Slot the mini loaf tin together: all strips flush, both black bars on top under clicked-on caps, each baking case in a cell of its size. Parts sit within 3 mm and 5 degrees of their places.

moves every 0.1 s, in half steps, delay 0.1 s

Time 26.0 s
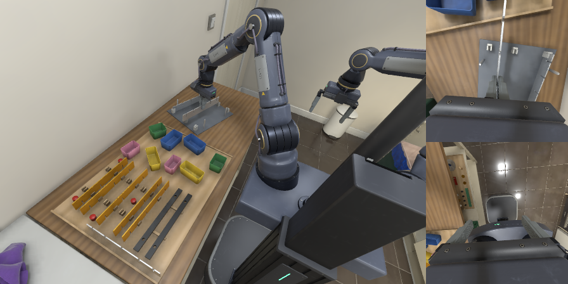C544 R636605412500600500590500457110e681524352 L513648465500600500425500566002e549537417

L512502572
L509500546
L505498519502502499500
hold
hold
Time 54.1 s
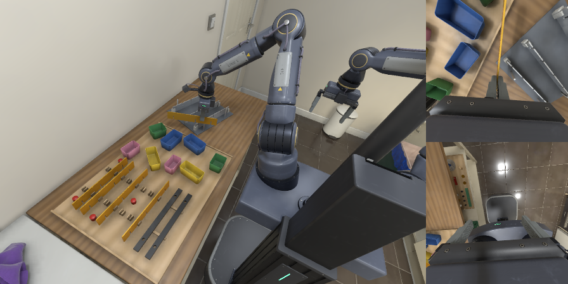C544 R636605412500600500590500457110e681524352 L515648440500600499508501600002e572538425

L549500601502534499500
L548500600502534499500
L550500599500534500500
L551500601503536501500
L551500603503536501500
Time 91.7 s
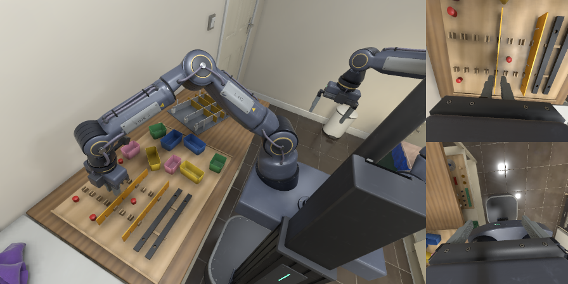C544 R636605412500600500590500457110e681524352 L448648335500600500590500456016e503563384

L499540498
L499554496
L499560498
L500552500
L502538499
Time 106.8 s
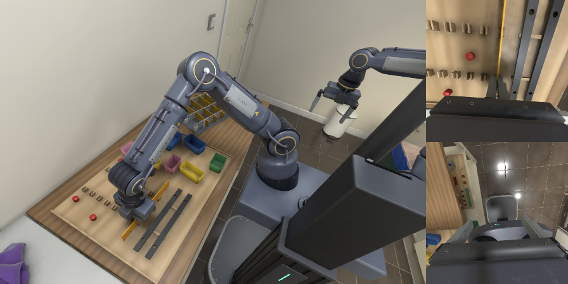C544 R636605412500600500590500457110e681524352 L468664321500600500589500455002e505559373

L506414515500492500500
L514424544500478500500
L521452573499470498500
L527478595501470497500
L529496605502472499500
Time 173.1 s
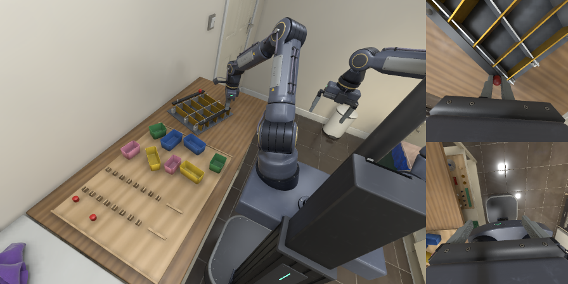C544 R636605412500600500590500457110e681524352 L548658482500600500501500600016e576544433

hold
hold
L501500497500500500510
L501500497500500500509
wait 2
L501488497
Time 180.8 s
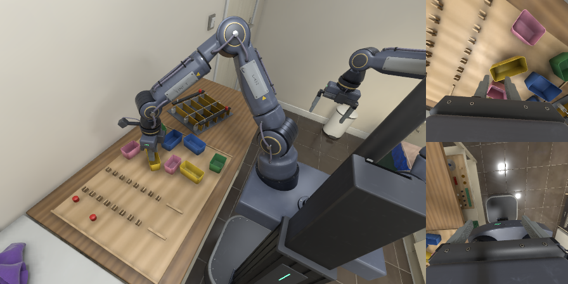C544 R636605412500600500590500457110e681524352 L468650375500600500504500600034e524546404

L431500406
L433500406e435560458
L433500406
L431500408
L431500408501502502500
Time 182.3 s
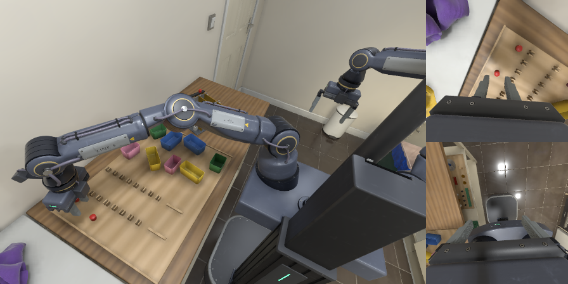C544 R636605412500600500590500457110e681524352 L428651322500600500505500600034e495584362

hold
L503498503
hold
hold
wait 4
L504508500
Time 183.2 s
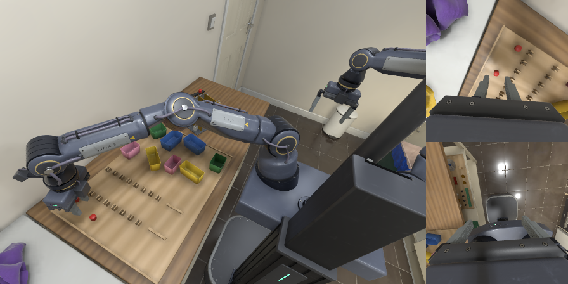C544 R636605412500600500590500457110e681524352 L428651322500600500505500600034e495584363

L508520499
L515542499
L519558499
L517564500
L511558500
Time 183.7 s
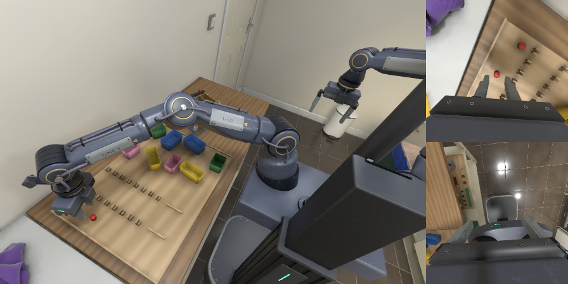C544 R636605412500600500590500457110e681524352 L430659322500600500505500600034e494585365

L506544498
L502526499
L502512499
hold
hold
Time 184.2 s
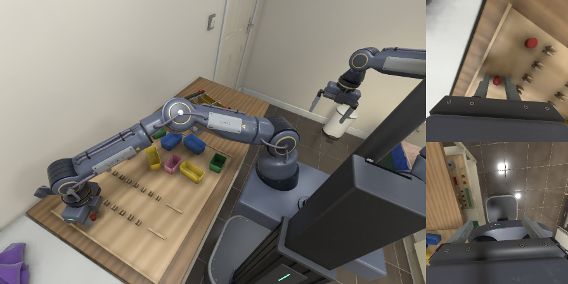C544 R636605412500600500590500457110e681524352 L431670322500600500505500600034e493589365

hold
L502498499500500500466
hold
hold
hold
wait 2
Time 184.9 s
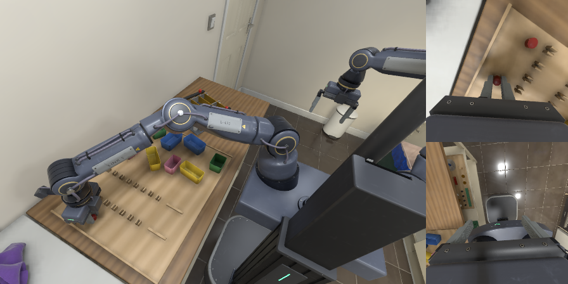C544 R636605412500600500590500457110e681524352 L431670322500600500505500600017e493590365

L503490501e500500506
L503474501e499496509
L502448499e505478507
L502420499
L509414518
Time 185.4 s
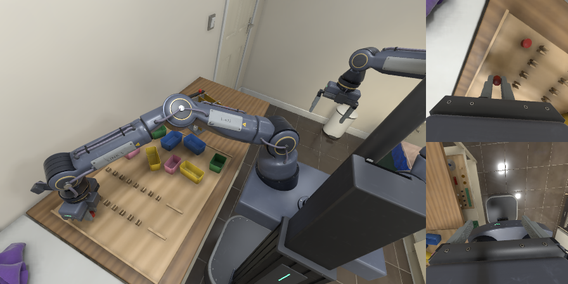C544 R636605412500600500590500457110e681524352 L431663322500600500505500600017e493587366

L518428555
L529454588
L532480603
L535494611
L535500611
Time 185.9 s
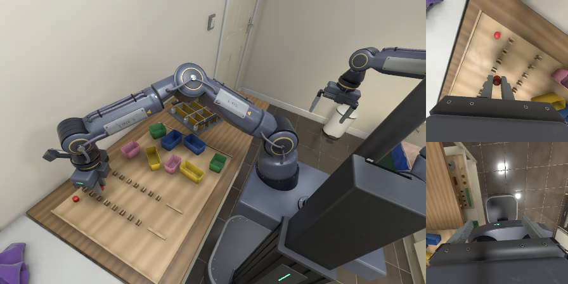C544 R636605412500600500590500457110e681524352 L437650341500600500505500600017e498572381

L534500609
L535500611e540468573
L536498613
L535498611
L534500607
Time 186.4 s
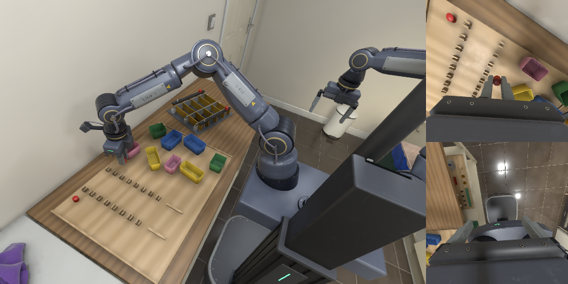C544 R636605412500600500590500457110e681524352 L445650370500600500505500600017e509561401

L532500610
L533500611
L534498607
L534500609
L534498607
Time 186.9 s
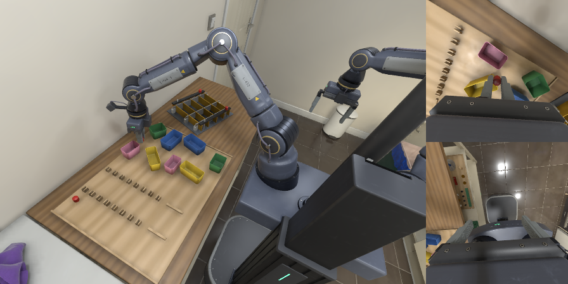C544 R636605412500600500590500457110e681524352 L454650400500600500505500600017e520554413

L534500609e537500542
L534500609
L533500611
L532498608
L535500611
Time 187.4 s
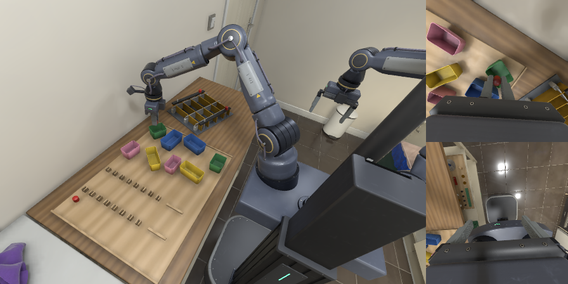C544 R636605412500600500590500457110e681524352 L463651432500600500505500600017e532554425

L534500609
L534498609
L532498610
L534500607
L534500607e519540540
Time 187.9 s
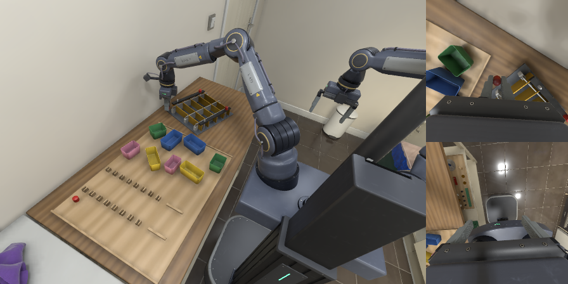C544 R636605412500600500590500457110e681524352 L472651461500600500505500600017e538560434

L533500605
L532498603
L525498585
L517498558
L511498528
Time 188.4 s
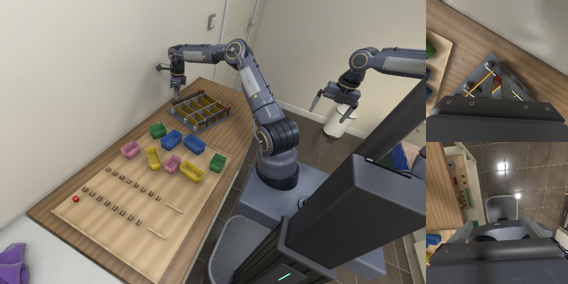C544 R636605412500600500590500457110e681524352 L478651484500600500505500600017e540569441

hold
L502498499
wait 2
L501498497
hold
L500498496
hold
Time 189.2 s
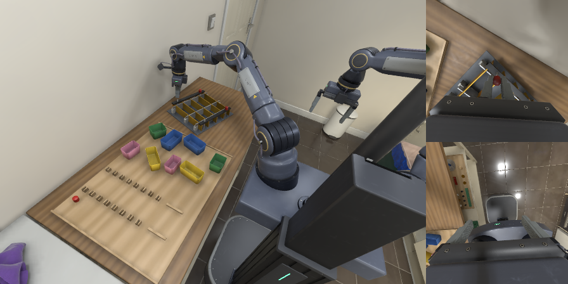C544 R636605412500600500590500457110e681524352 L479651487500600500505500600017e540571442

L500496496
hold
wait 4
L501508497
L501516497
L501518497
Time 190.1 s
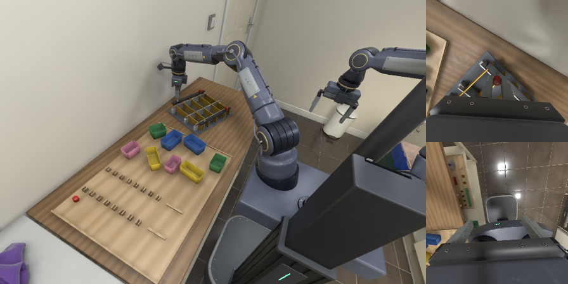C544 R636605412500600500590500457110e681524352 L479652487500600500505500600017e540571442

L501514497
L500512496
L500512496
L501510497
L501512497
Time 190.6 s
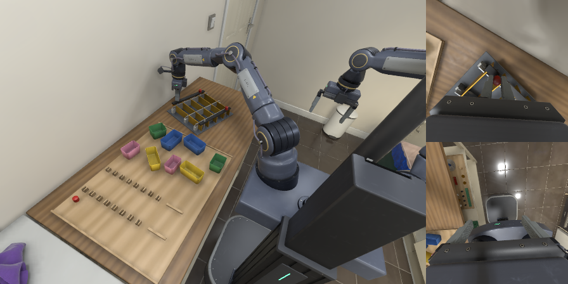C544 R636605412500600500590500457110e681524352 L479656487500600501505499600017e540573443

L501508497
hold
hold
L501500497500500500510
L501500497500500500509
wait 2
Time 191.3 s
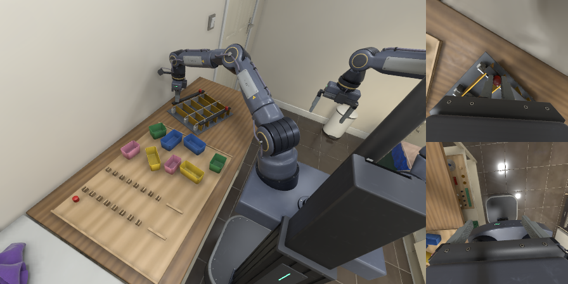C544 R636605412500600500590500457110e681524352 L479658487500600500505500600017e539574443

hold
hold
L500486496
L501470497
L501466497500500500474
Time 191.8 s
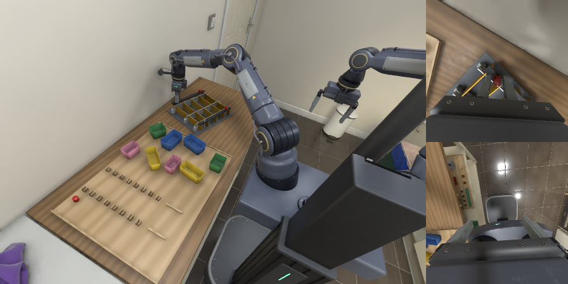C544 R636605412500600500590500457110e681524352 L479657486500600500505500600026e539573442

hold
L501492497
L501498497
L501502497
L501510497
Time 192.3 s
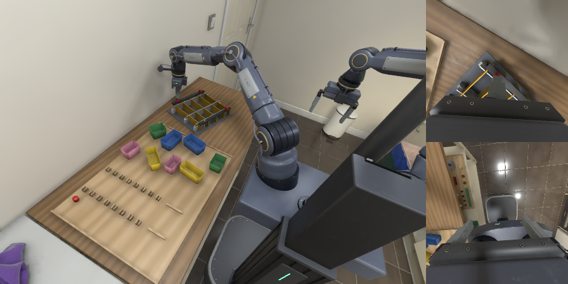C544 R636605412500600500590500457110e681524352 L479654487500600500505500600000e540572442

L501514497
L501516497
L501522497
L501530497
L501530497
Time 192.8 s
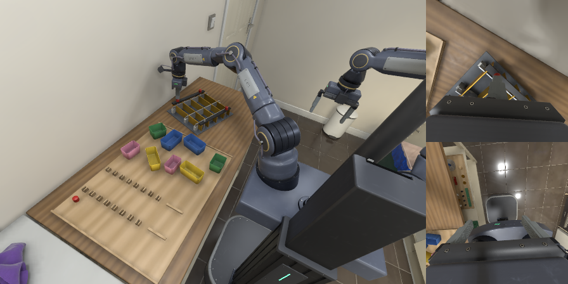C544 R636605412500600500590500457110e681524352 L479655487499600501505499600000e539573442

hold
hold
L500512496
L500496496497500499525
L500494496
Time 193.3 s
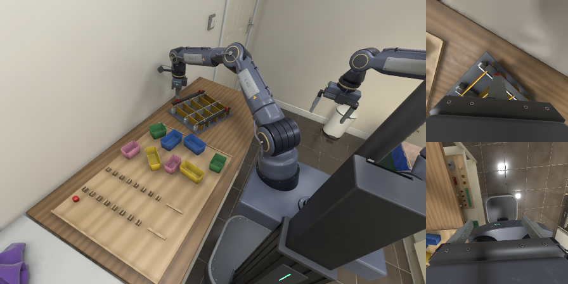C544 R636605412500600500590500457110e681524352 L479655487500600500505500600000e539573442

L501492497
hold
L503494497
hold
L501500497
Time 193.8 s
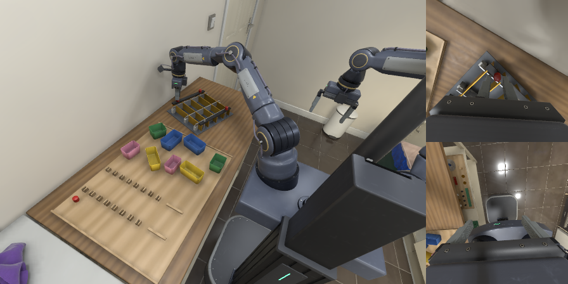C544 R636605412500600500590500457110e681524352 L479654487500600499505501600025e539572442

L501512497
L501524497502500499492
L501520497
L500506496500500500500
hold
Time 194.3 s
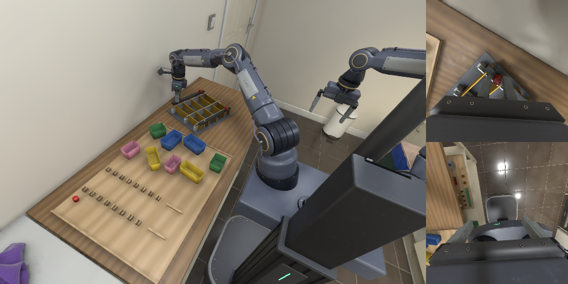C544 R636605412500600500590500457110e681524352 L479658487500600500505500600025e539574443

L501498497
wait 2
L500490496
L500480496
L500458496
L500444496
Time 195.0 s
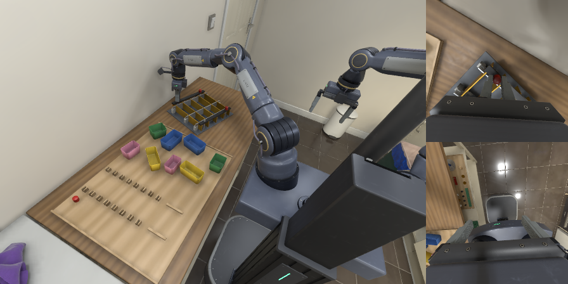C544 R636605412500600500590500457110e681524352 L479657487500600500505500600018e539573442

L501456497e506488498
Le504504505
hold
hold
hold
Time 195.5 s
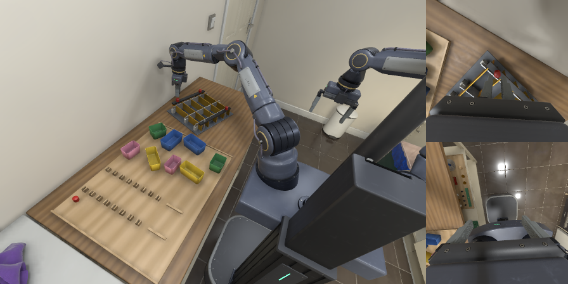C544 R636605412500600500590500457110e681524352 L479650487500600500505500600017e540570442

hold
hold
L506498493500500500517
L512496491
L515496490
L514496491
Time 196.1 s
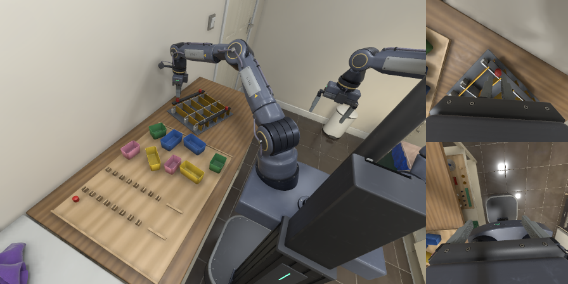C544 R636605412500600500590500457110e681524352 L481649486500600500505500600032e542568442

hold
L503498497
hold
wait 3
B496500500
B483499500
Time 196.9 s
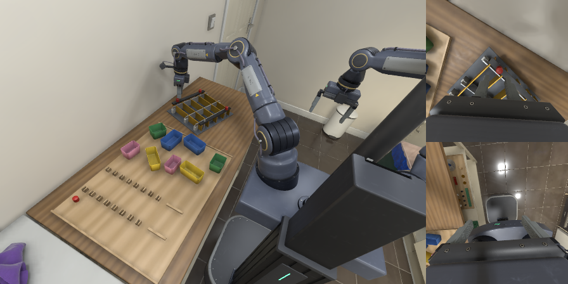C544 R636605412500600500590500457110e681524352 L482649485500600500505500600034e543567442

B468498500
B459498500
B462498500
B476499500
hold
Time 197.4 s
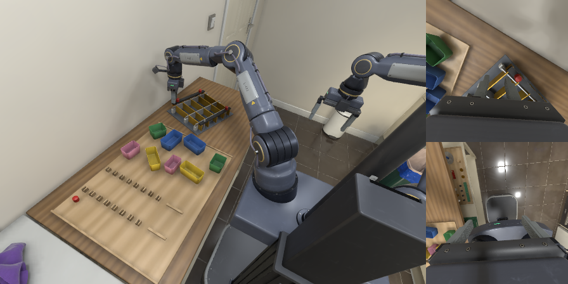C544 R629605397500600500590500457110e675524337 L475649470500600500505500600034e537567427

hold
hold
hold
L499496492
hold
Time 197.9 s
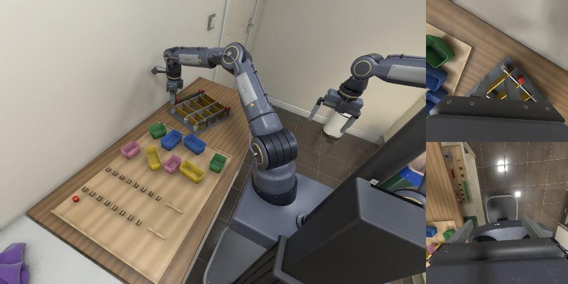C544 R629605397500600500590500457110e674524336 L475649470500600499505501600034e536568426

hold
hold
L494498485500498500500
L486498467500496500500
L471498440500494500500
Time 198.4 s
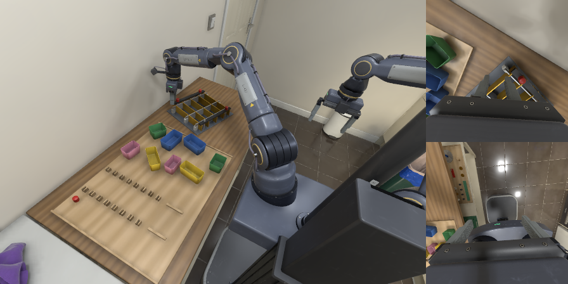C544 R629605396500600500590500457110e674524336 L474650468500600499504501600034e536566425

L460498417500492500500
L455498402500490500500
L453498396500488500500
L451498397500488500500
L450498395500488500500
